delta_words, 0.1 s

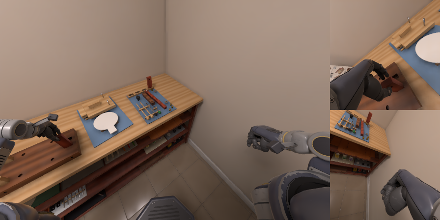R 365 441 224, 0 100 -1, -9 1 100, 0, tips 21 44 80, 17 48 124, 6 44 75, -10 40 66, -22 38 59. L -557 498 299, 0 100 0, 60 0 -80, 27, tips 15 -26 125, 23 -68 126, 6 -68 126, -10 -40 66, -22 -40 59. Base. Camera 638, 0 72 70, 100 0 0

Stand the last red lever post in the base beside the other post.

R right 0 tipaway 0t500499500i500500500m500500499r500499500l500500500 L up 24 tipaway 0 open 4t500502500i500497500m500498500r500500500l500500501 B500500500
